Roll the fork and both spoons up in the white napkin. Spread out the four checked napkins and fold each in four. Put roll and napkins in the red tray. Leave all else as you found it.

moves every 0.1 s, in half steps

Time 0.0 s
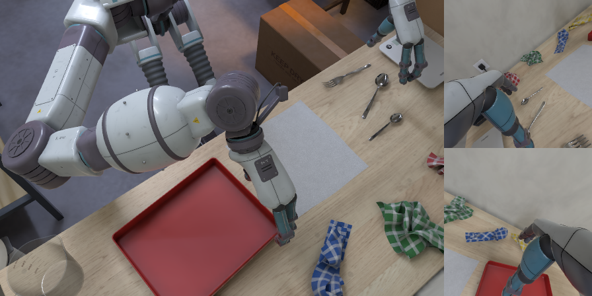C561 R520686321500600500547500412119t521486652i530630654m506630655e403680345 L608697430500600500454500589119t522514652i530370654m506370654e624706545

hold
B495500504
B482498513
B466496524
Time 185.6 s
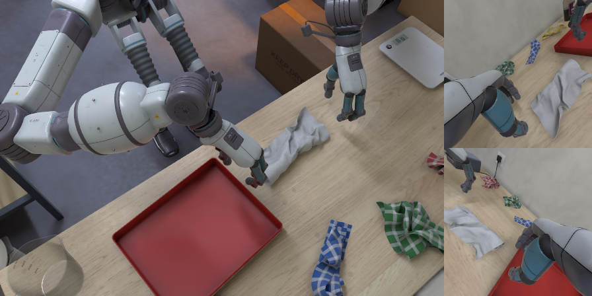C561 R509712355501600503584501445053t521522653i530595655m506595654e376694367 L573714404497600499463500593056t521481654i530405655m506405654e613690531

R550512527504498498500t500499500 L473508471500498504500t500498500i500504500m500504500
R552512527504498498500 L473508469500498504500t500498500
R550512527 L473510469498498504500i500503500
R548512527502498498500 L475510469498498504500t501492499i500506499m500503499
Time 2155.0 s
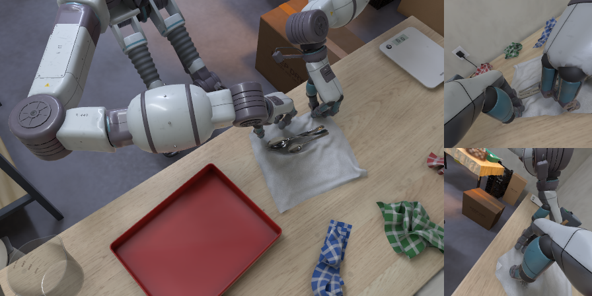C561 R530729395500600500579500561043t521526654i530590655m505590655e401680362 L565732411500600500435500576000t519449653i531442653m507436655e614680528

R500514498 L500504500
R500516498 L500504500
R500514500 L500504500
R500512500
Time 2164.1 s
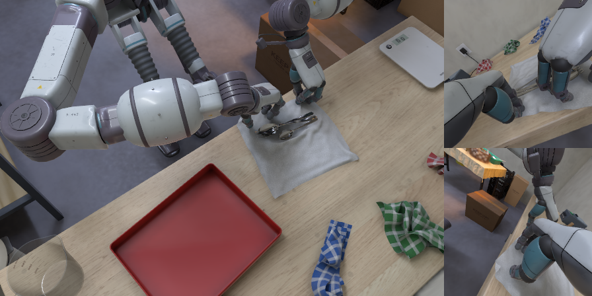C561 R523731404500600501579500561043t521526653i530590654m505590654e395683363 L555733424500600499435501576000t519449653i531442653m507436655e614682532

R503514494
R500510500
hold
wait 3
R500502500 L500504502
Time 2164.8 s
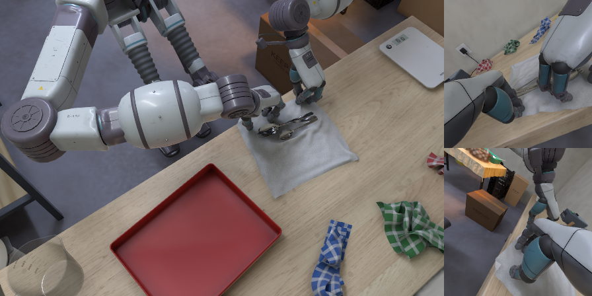C561 R523732404500600501579500561044t521526653i530590655m505590654e395684363 L555733424500600499435501576000t519449653i531442653m507436655e614682532

R500504500
R500506500
R500506500 L500506500
hold
Rt501500500
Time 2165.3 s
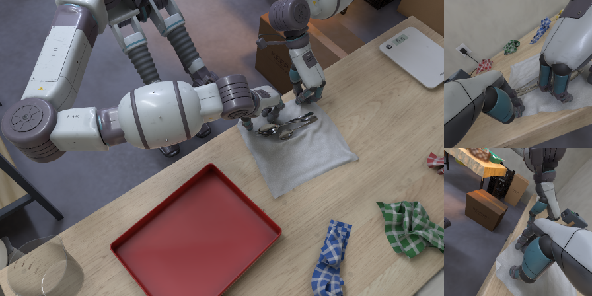C561 R523733404500600500579500561044t521526653i530590654m505590654e395684363 L555733424500600499435501576000t519449653i531442653m507436655e614682533

hold
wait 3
L500506502
R498506504 L498504504
R495506508 L495506506
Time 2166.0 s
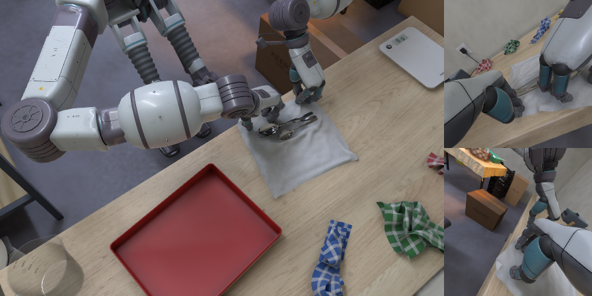C561 R523733404500600500579500562044t520526653i530590654m505590654e395684363 L555733424500600499435501576000t519449653i531442653m507436655e614682533

R493504509t502499500i501500500 L493506507
R493504509 L493504507
R493504509 L495506508
R493504509t502500501 L495506506
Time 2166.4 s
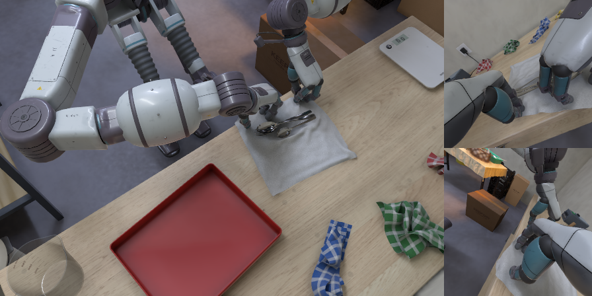C561 R522733406500600500579500561045t521525653i530590654m505590654e394684363 L554733426500600499435501576000t519449653i531442653m507436655e614682533

R493504509 L493504507
R493506509i500501501 L493506507
R491506509i499501500 L495506508
R491504509i499500500 L495504508
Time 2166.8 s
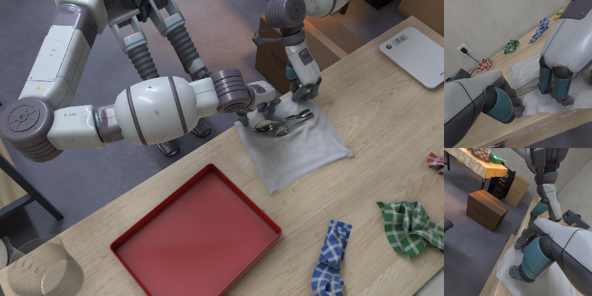C561 R520733408500600500579500562044t521526654i530590655m505590654e393684363 L553733427500600499435501576000t519449653i531442653m507436655e614682533

R491504509 L495506508
R493506509 L495506506
L495504506
R498504502t503500500
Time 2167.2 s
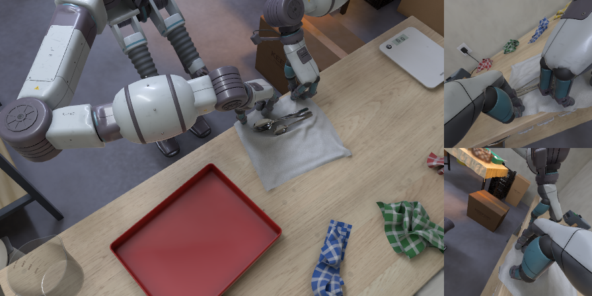C561 R519733409500600500579500562044t521526654i529590655m505590654e392684363 L552733428500600499435501576000t519449653i531442653m507436655e614682533

hold
Rt503500499
hold
hold
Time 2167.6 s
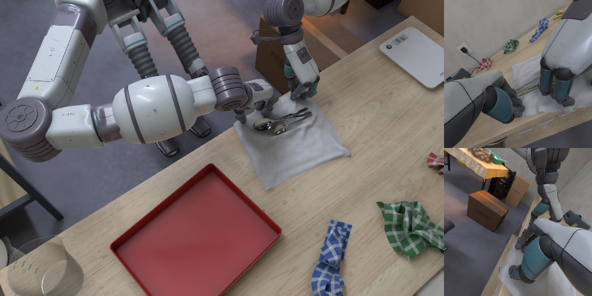C561 R519733409500600500579500562044t523526653i529590655m505590654e392685363 L552733428500600499435501576000t519449653i531442653m507436655e614682533

hold
Rt499500500
Ri501500500
hold
Rt499500501
hold
hold
Rt498499500
hold
hold
hold
Rt498499500
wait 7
Rt498498500
hold
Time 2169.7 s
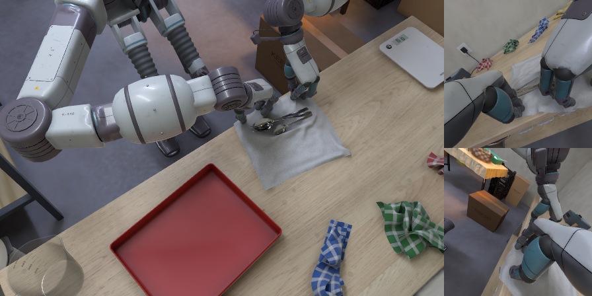C561 R519733409500600500579500561044t521526653i530590655m505590654e392685363 L552733428500600499435500576000t519449653i531442653m507436655e614682533

hold
Rt499499500
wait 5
R500494498500502500500t500499501 L502502500
R498484498500504500500 L502500500
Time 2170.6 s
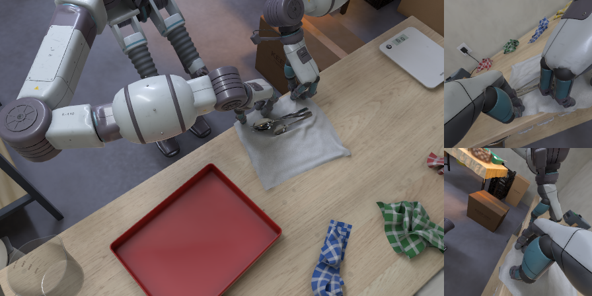C561 R519733409499600500579500561045t520525653i530590655m505590654e392684363 L552733428500600500435500576000t519449653i531442653m507436655e614682533

R498472500500506500500t501500500 L500496500
R496466500500508500500t501501499 L500494500
R496470500500508500500 L500492498
R498478500500506500500 L500494498
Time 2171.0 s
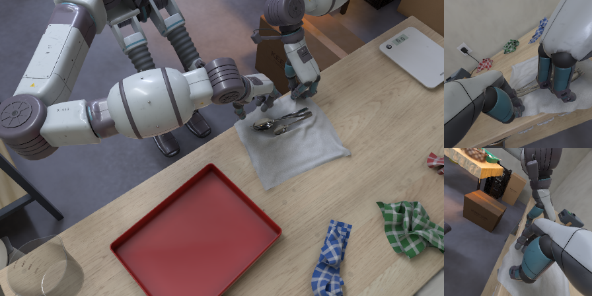C561 R518727409500600500582500557045t521525653i530590655m505590654e390682363 L552732428500600500435500576000t519449653i531442653m507436655e614682533

R500488500
hold
hold
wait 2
Re496492500
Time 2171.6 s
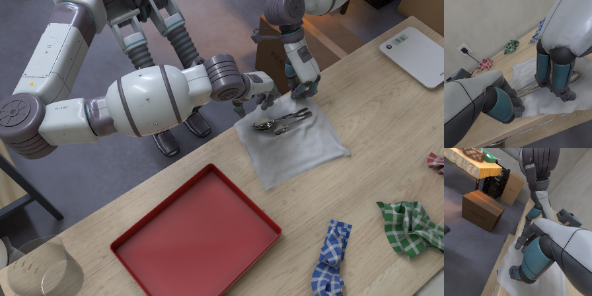C561 R518725409500600500583500556044t521525653i530590655m505590654e390681363 L552731428500600500435500576000t519449653i531442653m507436655e614682533

R500502500e496488502 L500502500e498492500
Re496486504 Le498488502
Re496486504 Le496484504
Re495484506 Le496484504
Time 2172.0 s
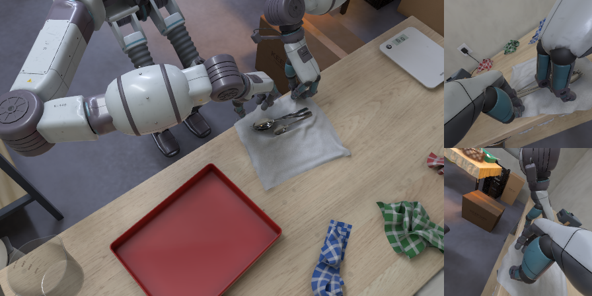C561 R518725409500600500583500556044t521525653i530590655m505590654e390678364 L552731428500600500435500576000t519449653i531442653m507436655e614680533

Re495482506 Le496482504
Re495480506 Le496482504
Re495478506 Le495480506
R500502500e495476506 Le495476506
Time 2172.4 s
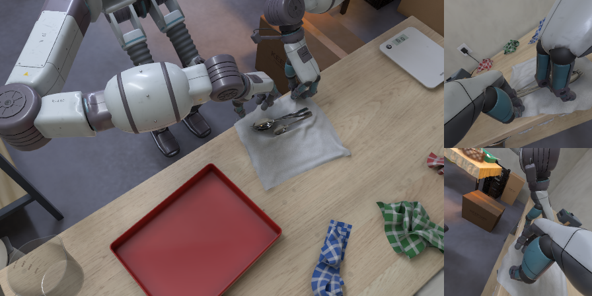C561 R518725409500600500583500556044t521525653i530590655m505590654e389674365 L552731428500600500435500576000t519449653i531442653m507436655e613675534

Re495476506 Le496478504
Re497478506 L500502502e496480504
Re497480506 Le496480504
Re497480506 Le496480504
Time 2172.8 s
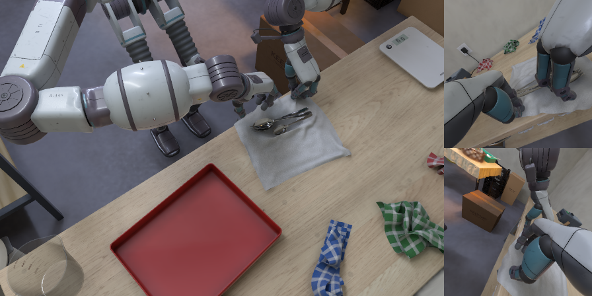C561 R518725409499600500583500556044t521525653i530590655m505590654e389669366 L552732428500600500435500576000t519449653i531442653m507436655e612671535

Re497478506 L500502500e494480501
Re497474506 Le494478501
Re499474506 L500500500e494476501
R500498500e499474506 Le494476501
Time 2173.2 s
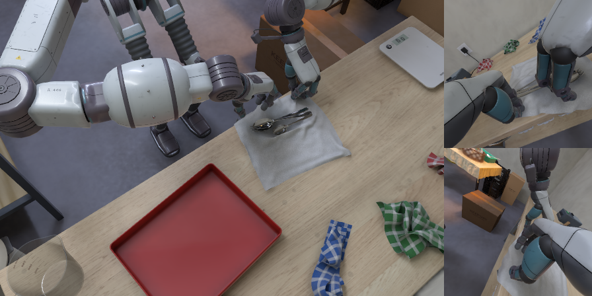C561 R518725409499600500583500556044t521525653i530590655m505590654e389664367 L552732428500600500435500576000t519449653i531442653m507436655e611666536

Re499474506 L500500500500500500500e494474501
Re499474506 L500498500e494472501
Re499478506 Le494478501
R500498500
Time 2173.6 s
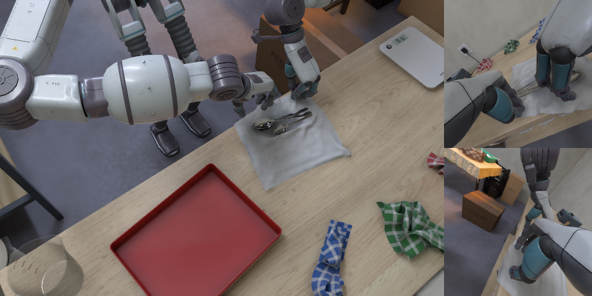C561 R518725409499600500583500556044t521525653i530590655m505590654e389659368 L552731428500600500435500576000t519449653i531442653m507436655e610661536

Re498492502 L500500502e498492502
hold
hold
hold
